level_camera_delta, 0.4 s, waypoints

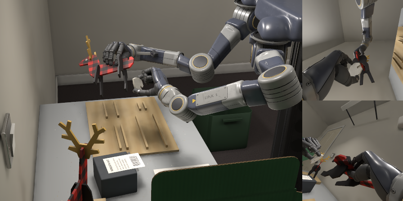R -127 576 1404, -30 34 -89, -20 -93 -29, 0, tips 18 36 125, 26 52 125, 4 51 125, -12 50 120, -27 50 108. L -33 588 1262, -84 29 46, -26 54 -80, 25, tips 15 -19 124, 14 -73 125, 6 -45 63, -10 -43 56, -22 -42 51. Base. Camera 1662, 1 46 89, 100 -1 0

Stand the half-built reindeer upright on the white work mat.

R563476483501500516499t500531486i493486493m500493496r500499499l500500500 L454479404507521537485t501484497i502516497m500501501r500500500l500500500 B500500500
